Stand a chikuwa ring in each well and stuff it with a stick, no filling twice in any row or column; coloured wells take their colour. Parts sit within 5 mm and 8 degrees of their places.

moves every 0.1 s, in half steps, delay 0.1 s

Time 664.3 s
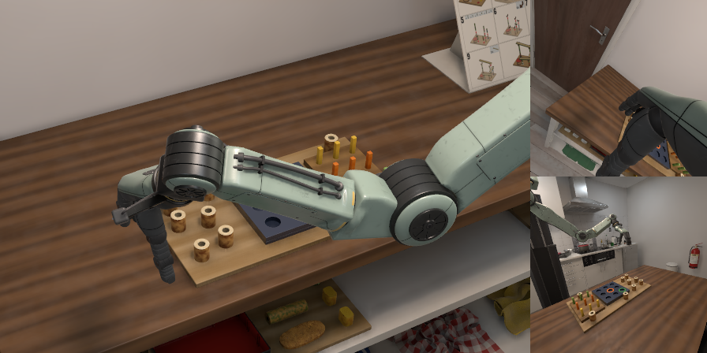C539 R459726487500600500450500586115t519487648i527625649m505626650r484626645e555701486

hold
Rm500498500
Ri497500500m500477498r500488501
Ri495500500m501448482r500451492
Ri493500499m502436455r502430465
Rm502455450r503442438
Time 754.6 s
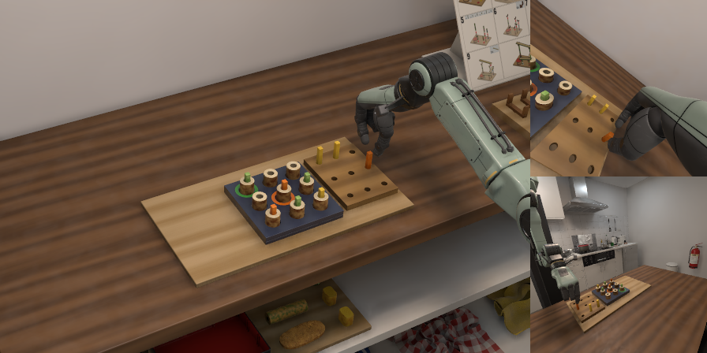C539 R559771614500600500452500587012t519534649i521578650m508553589r487549580e621735519

R500510500500498500500t501502500
R500520500t500505500i500496500
R500524500t500505500
R500520500t500505500i500496500
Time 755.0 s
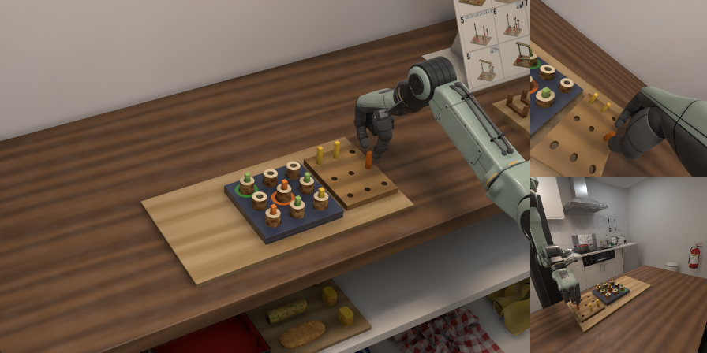C539 R559774614500600500451500587008t519538649i521576650m508553589r487549580e621735518

R500514500t500504500i500496500
R500508500t500504500i500496500
R500504500t500504500i501496500
R500498500t500504500i501496500
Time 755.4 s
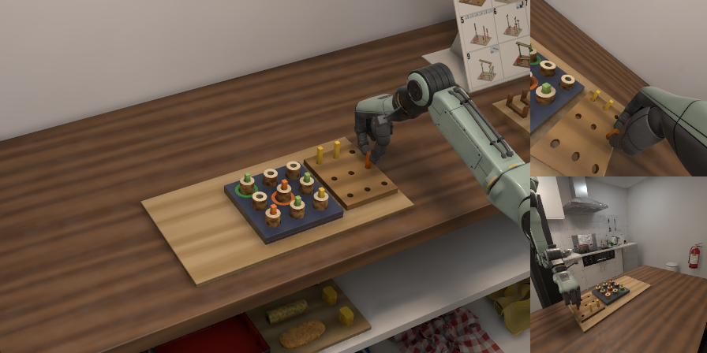C539 R559777614500600500451500587000t519543649i521571650m508553589r487549580e622735518

R499478498500502500500t500505500i501496500
R495454498500504500500t500503499i500497499m500500499
R469440494500504500500t500504498i500496498m500500496r500500497
R439438487500504500500t501504498r500500496
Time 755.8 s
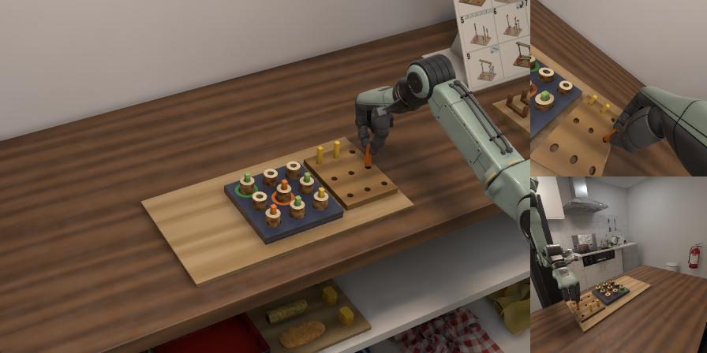C539 R557770613500600500453500588000t519544649i522570650m508553589r487549579e621735518

R415458484499506498500t501507498i501494498m500500496
R401484480i501494499m500500496r500500497
R398496479500504500500m500500496r500500497
R403500479501506502500
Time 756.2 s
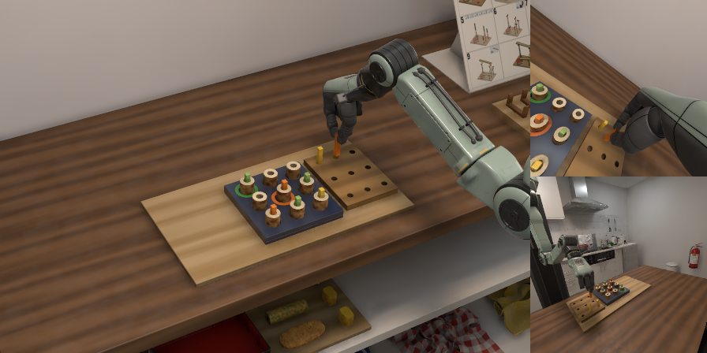C539 R538763609501600500456500590000t519545648i522570650m508553583r487549575e613733525

R417502481m500500498r500501497
R433504486500504500500
R454506490
R474508493
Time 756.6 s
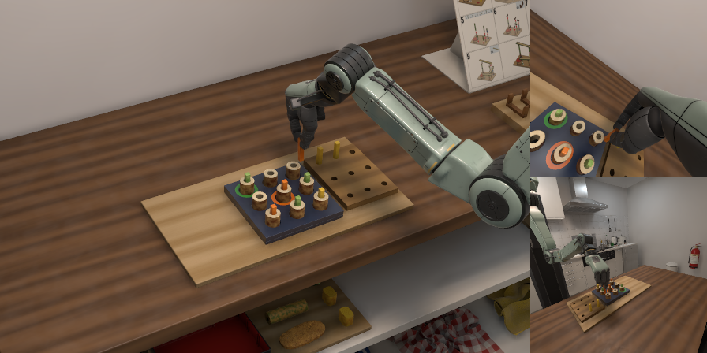C539 R521763606501600500459500591000t519545649i522570650m508553581r487550571e602730528

R489504497
hold
R501500502
hold
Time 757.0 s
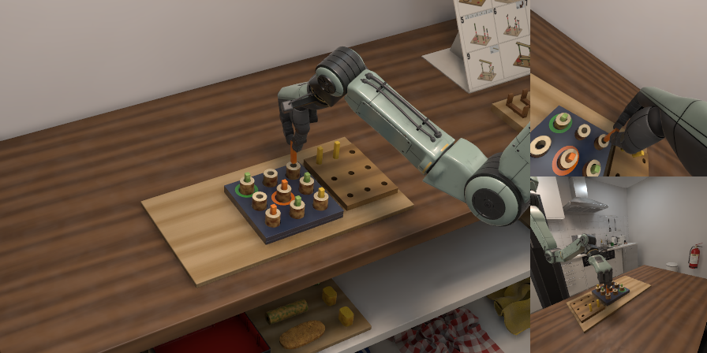C539 R518764605501600500459500591000t519545649i522570650m508553581r487550571e600730529

hold
R502502499
R502508499
R500514500
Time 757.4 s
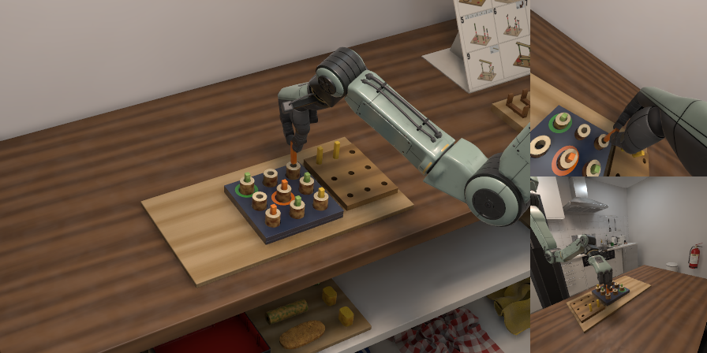C539 R518765605500600500459500591000t519545649i522570650m508553581r487550571e601730529

R500520500
R502530499
R501536497
R501530497
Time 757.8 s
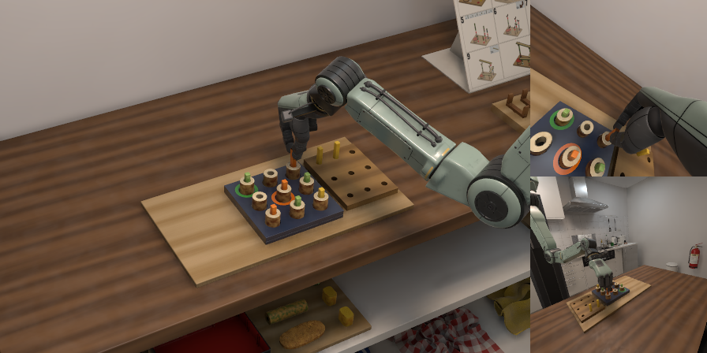C539 R519771605501600500459500591000t519545649i522570650m508553581r487550571e601730528

R501522497
hold
R500504500
hold
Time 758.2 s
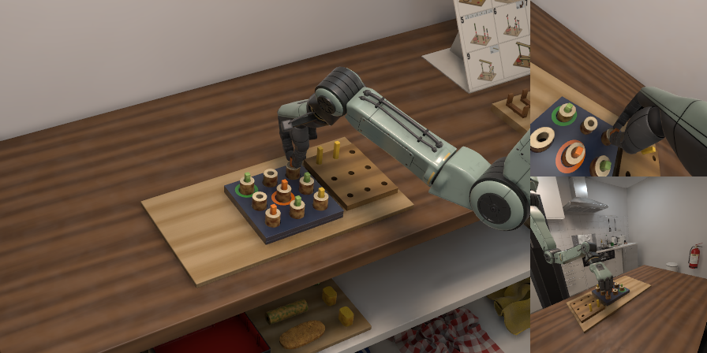C539 R519774605500600500459500591000t519545649i522570650m508553581r487550571e602731527

hold
Rt501504499i500495499
Rt500501500i500498500
R500502500t500499500i500501500
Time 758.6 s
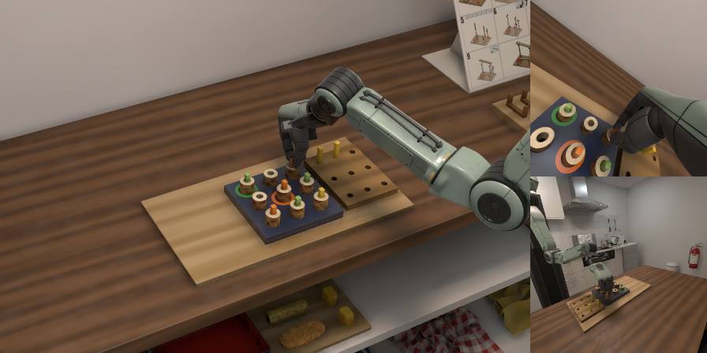C539 R519775605500600500459500591000t519545649i521570651m508553581r487550571e602731527

hold
Ri500501500
R503496501t500499500i500501500
R504480503500498500500t500497500i500503500
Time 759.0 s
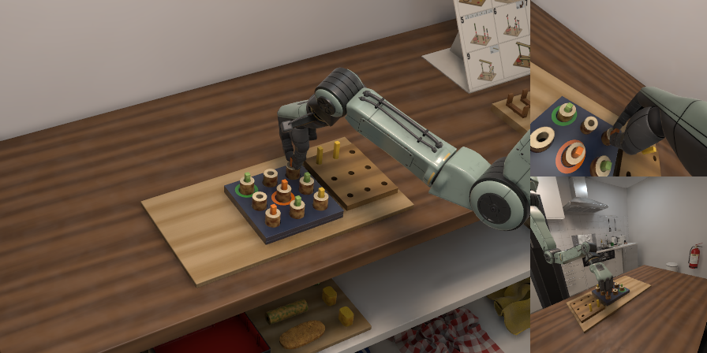C539 R519775605500600500459500591000t519543649i521571651m508553581r487550571e602731527

R511466508500496500500t500493500i499506500m500500502r500499503
R533474528500494500500t500492500i499506500r500499505
R556490545498492501500m500500503r500499506
R558498549498490501500m500500503r500500505
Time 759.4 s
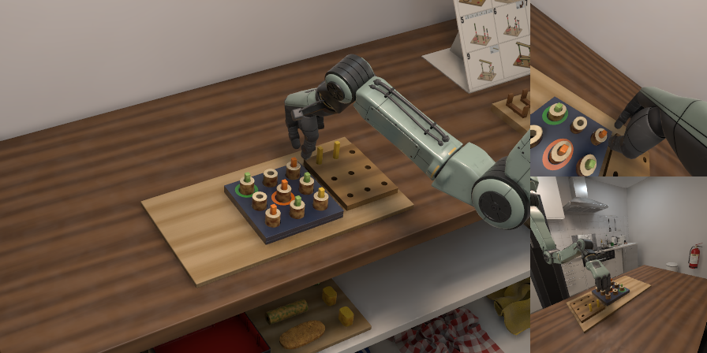C539 R524770609500600500456500590009t519536649i521577651m508553583r487549575e604731528

R546502539500492500500
R529506525502496499500m499500503
R516510512i500500499r500500501
Rm500500503
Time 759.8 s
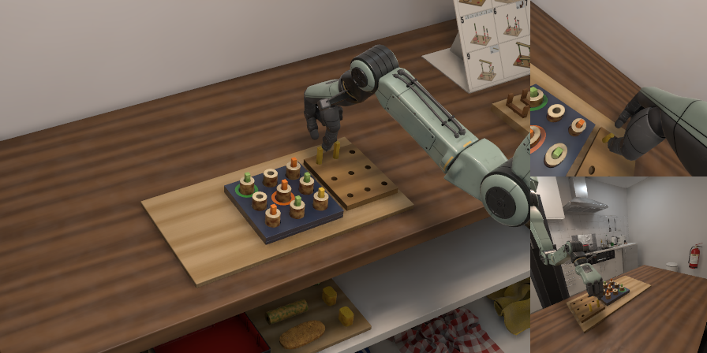C539 R533770616500600500451500587011t519535649i521578651m508553586r487549579e608731530

R501502502500500500500
Rm500500502
R500500500
R500502500t501502500
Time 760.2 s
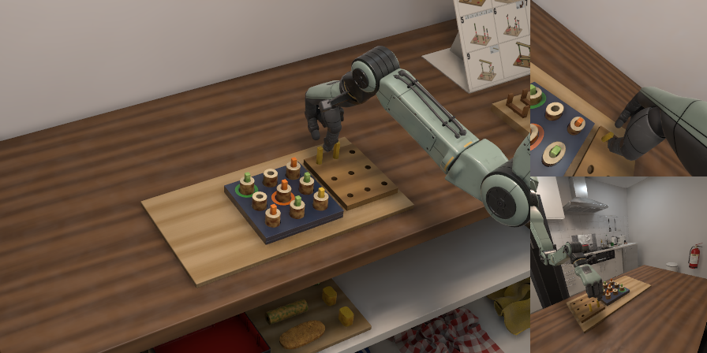C539 R533771617500600500451500587011t519534649i521578650m508553589r487549579e608731530

R500510500t500506500i500497500
R500518500
R500522500t500505500i500496500
R500520500t500505500i500496500
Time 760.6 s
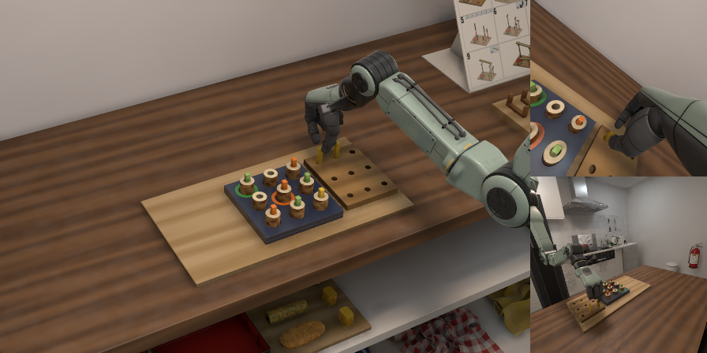C539 R533774617500600500451500587005t519540649i521575650m508553589r487549579e608732530

R499514498t500505500i500496500
R501508497t500505500i500496500
R500504500t500505500i500496500
R501500502t500501500i500499500
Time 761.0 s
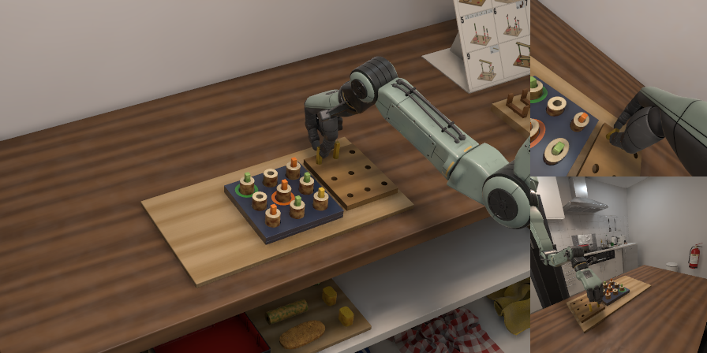C539 R533777616500600500451500587000t519545649i521571650m508553589r487549579e609732529

R500480500t501504498i501496498m500500498r500500498
R496456497500502500500t501505498m500500496r500500496
R485434490500504500500t501507498i501494499
R471424479500506500500m500500496r500500496
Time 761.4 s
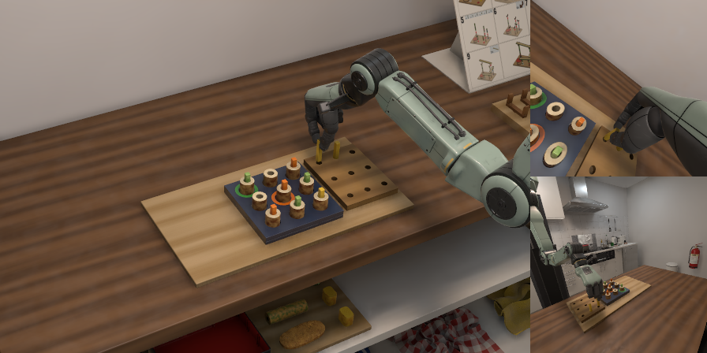C539 R532770616500600500452500588000t519545649i522571650m508553586r487549577e608732530

R447440465t500505499m500500496r500500497
R430466453499504498500m500500496r500501497
R423486448500506500500
R425502449
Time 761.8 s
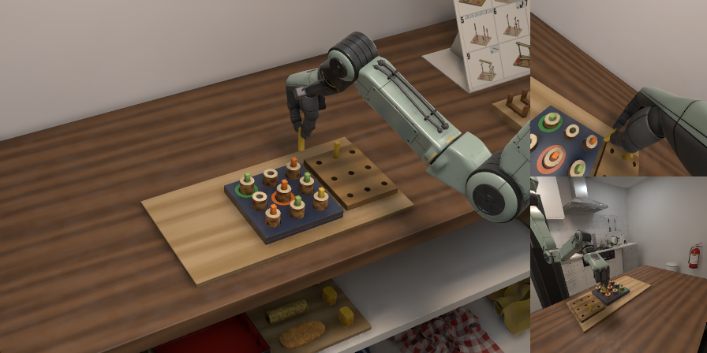C539 R520759608500600500456500590000t519545649i522570651m508553582r487549573e601730531

R438512456500504500500
R455518467498504501500t501506498m500500499r499501499
R472522481498502501500
R487520493500502500500
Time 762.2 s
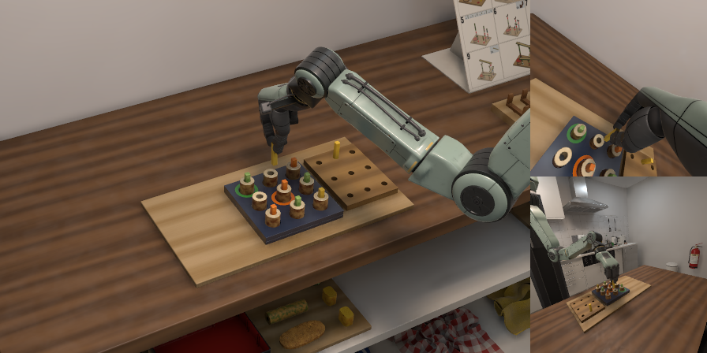C539 R508762599500600500459500591000t519546649i522570651m508553581r486550572e595728529

R498512496
hold
hold
hold
